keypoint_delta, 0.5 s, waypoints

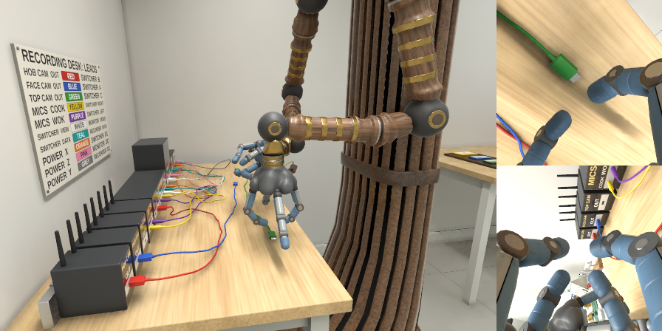R -31 257 979, -75 16 -65, 55 69 -47, 38, tips 0 -29 179, 29 0 179, 0 29 179, -29 0 179. L 63 381 785, 0 100 0, 99 0 11, 31, tips 0 25 163, 144 0 159, 0 -26 163, -146 0 158. Base. Camera 436, -1 25 97, 100 3 0

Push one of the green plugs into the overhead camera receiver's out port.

R500500500503503499498497503i500500500m500500500r500500500 L500511506495500499504500500t500500500i502500498m500500499r500500500
